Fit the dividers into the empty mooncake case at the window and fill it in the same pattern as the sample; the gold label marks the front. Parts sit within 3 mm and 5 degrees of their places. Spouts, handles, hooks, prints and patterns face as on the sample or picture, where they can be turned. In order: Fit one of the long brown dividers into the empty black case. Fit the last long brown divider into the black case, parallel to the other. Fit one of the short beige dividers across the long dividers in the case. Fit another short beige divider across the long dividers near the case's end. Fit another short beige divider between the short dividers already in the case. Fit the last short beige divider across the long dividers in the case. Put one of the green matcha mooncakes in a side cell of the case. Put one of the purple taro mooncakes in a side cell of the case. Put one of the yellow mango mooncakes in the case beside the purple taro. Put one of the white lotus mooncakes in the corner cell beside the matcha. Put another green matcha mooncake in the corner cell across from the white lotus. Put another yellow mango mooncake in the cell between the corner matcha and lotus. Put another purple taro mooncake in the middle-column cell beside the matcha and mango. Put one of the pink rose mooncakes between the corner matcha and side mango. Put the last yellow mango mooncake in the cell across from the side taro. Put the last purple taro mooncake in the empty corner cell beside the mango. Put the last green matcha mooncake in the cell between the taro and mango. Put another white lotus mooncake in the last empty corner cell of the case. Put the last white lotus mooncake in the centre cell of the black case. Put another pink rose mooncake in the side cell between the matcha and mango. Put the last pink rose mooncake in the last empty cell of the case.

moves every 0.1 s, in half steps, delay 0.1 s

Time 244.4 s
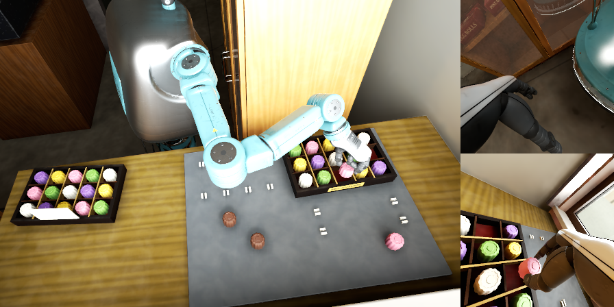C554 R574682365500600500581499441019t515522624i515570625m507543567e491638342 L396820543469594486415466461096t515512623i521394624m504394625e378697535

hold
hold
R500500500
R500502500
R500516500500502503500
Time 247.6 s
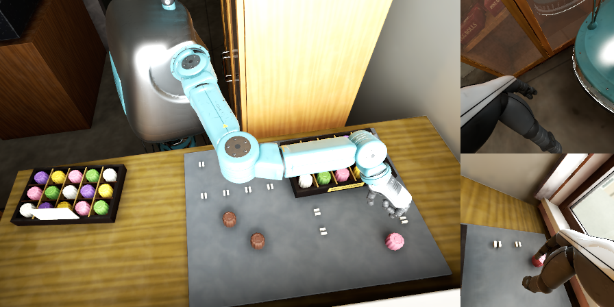C554 R592685328499600501577501436026t515518624i515575625m506543574e500636345 L396820543469594486415466461096t515512623i521394624m504394625e378697535

R534516428
R525520447498502499500
R518522466
R509516484498502499500
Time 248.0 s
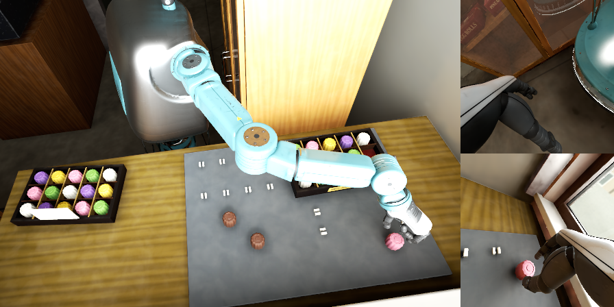C554 R597689316500600501576501435026t515518624i515575625m506543574e508635350 L396820543469594486415466461096t515512623i521394624m504394625e378697535

hold
hold
hold
R498516499t500498500i500502500
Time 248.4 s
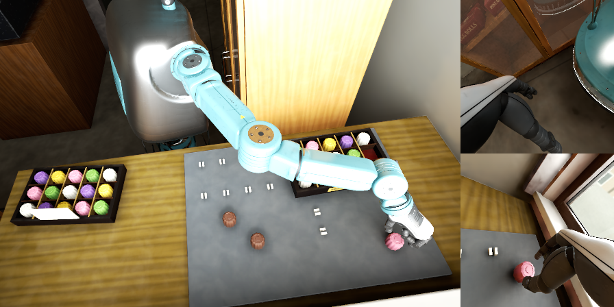C554 R598689315500600500576500434026t515518624i515575625m506543574e509635350 L395820543469594486415466461096t515512623i521394624m504394625e378697535

R498528499500498500500
R500528500
R499518502
R500508500
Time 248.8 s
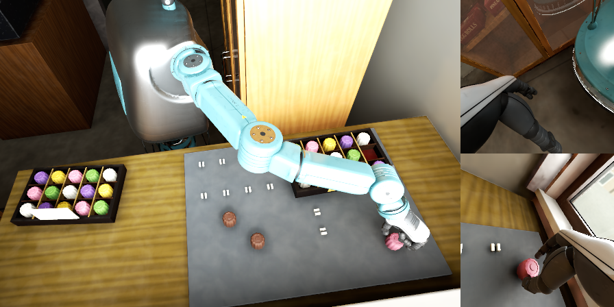C554 R598694315500600500576500435029t515516624i515577625m506543574e509636350 L396820543469594486415466461096t515512623i521394624m504394625e378697535

R500502500
hold
hold
R500502500t500503500i500497500
Rt500505500i500495500
